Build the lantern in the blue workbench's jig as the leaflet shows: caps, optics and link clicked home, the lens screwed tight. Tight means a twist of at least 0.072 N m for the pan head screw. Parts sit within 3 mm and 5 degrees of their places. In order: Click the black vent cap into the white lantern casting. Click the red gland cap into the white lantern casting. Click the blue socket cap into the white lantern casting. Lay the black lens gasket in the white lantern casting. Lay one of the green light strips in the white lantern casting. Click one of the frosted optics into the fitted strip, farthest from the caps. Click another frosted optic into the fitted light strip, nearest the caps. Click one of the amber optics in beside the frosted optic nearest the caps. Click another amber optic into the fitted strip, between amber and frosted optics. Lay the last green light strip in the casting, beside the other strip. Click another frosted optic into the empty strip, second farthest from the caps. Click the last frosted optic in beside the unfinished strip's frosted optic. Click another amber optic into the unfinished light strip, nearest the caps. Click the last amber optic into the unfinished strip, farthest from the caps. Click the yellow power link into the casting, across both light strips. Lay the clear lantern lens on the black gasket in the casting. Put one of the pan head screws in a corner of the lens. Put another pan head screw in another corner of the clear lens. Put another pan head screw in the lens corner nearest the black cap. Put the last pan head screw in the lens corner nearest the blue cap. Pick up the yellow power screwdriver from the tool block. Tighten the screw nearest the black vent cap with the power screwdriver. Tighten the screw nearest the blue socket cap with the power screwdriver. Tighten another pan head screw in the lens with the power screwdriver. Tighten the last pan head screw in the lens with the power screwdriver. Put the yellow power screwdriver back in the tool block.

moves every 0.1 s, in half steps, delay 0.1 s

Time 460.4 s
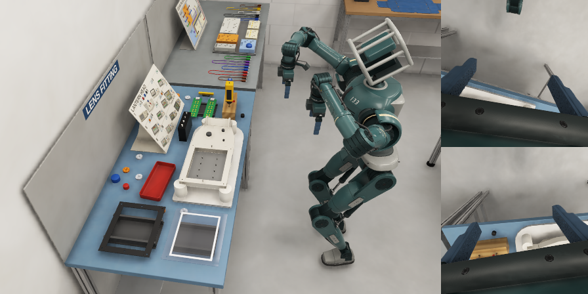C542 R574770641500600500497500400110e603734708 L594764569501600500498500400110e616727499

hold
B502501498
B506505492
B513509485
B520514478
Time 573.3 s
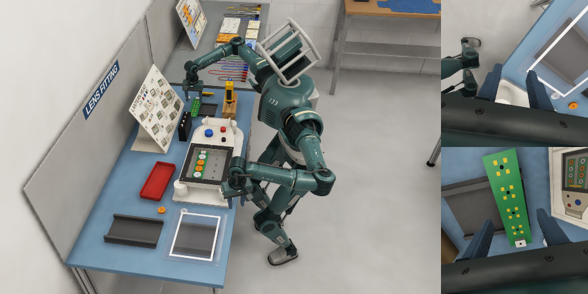C542 R456826699500600500401500513066e519762740 L510801489500600500403500474038e585757482

hold
hold
hold
R501514497
R501528497500502500500
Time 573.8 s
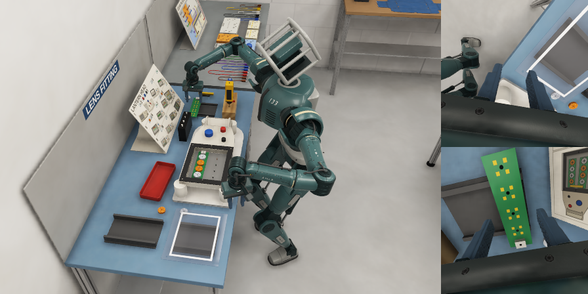C542 R456827699500600500401500513066e519762740 L510801489500600500403500474038e585757482

R501534497
R500534500
R500530500
R500524500
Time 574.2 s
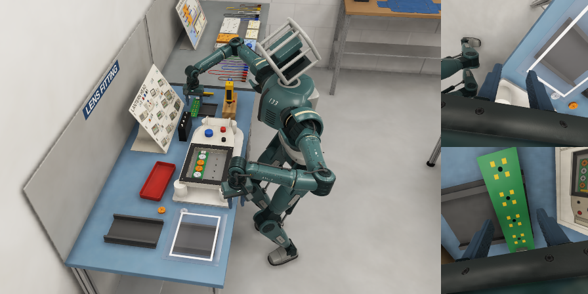C542 R457834698500600500401500514066e518763739 L510801489500600500403500474038e585757482

R500514500
hold
hold
R500500500500500500460
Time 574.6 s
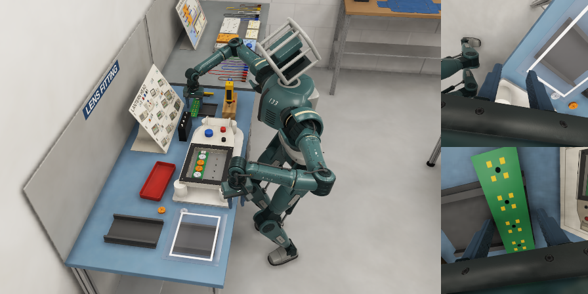C542 R457837698500600500401500514066e517763739 L510801489500600500403500474038e585757482

R500500500500500500460
R500500500500500500460
R500500500500500500460
R500500500500500500490
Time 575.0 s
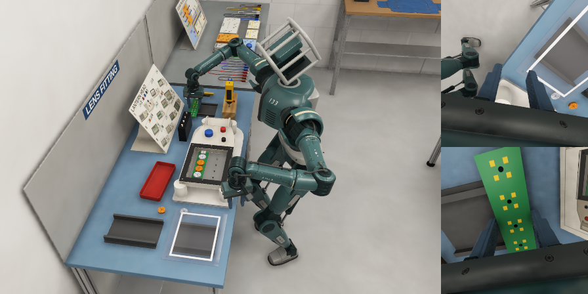C542 R457837698500600500401500514050e517763739 L510801489500600500403500474038e585757482

R500500500500500500490
R500500500500500500490
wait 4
R500486500
R501466497
R502438489
R504416477e501484497
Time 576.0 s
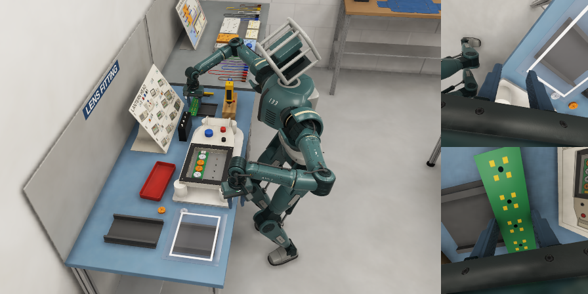C542 R457834698500600500401500514050e518763739 L510801489500600500403500474038e585757482

R510412456e488476491
R515418437
R519430423
R519442412
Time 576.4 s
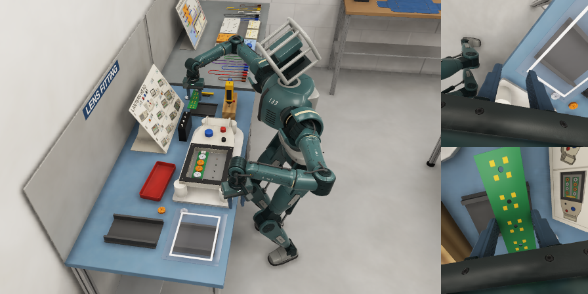C542 R459815689500600500401500514050e516759738 L510801489500600500403500474038e585757482

R521452405
R522462403
R523468400e449458453
R524474397e448456445
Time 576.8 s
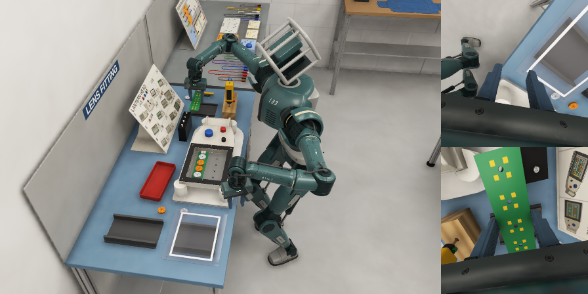C542 R464804669500600501401500514050e505752731 L510801489500600500403500474038e585757482

R524478397e448462438
R524484396e449464431
R524488396
R523490394498502501500
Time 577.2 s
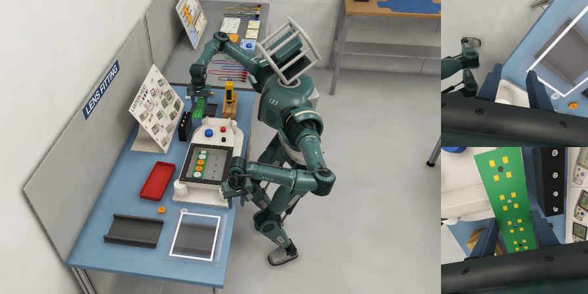C542 R469799646500600501401500514050e494743717 L510801489500600500403500474038e585757482

R524492396
R525496395
R524500396e471478404
R525502395
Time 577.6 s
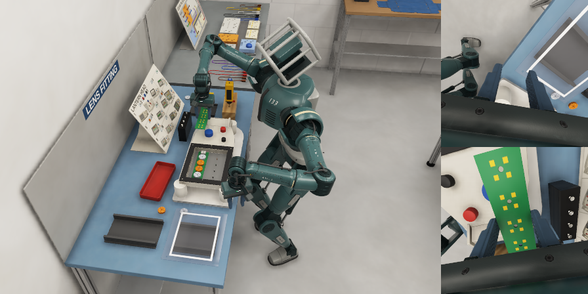C542 R475798623500600501401500515050e484738697 L510801489500600500403500474038e585757482

R525504395
R524508396
R522510398
R524514397
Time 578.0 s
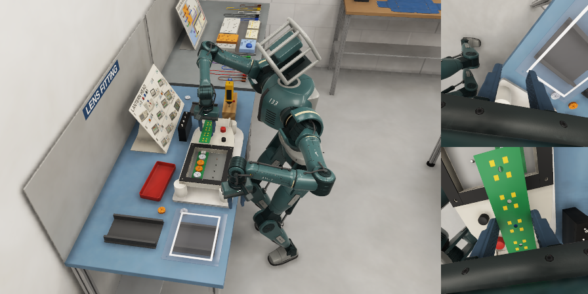C542 R480799599500600501401500515050e480735674 L510801489500600500403500474038e585757482

R524520397e508508399
R521526401498500501500e514512403
R520538408
R517546424
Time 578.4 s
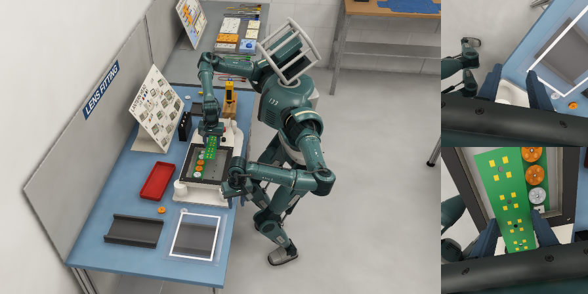C542 R486803576500600501401500515050e481737650 L510801489500600500403500474038e585757482

R510548452
R501542480
R497524499
R498508501
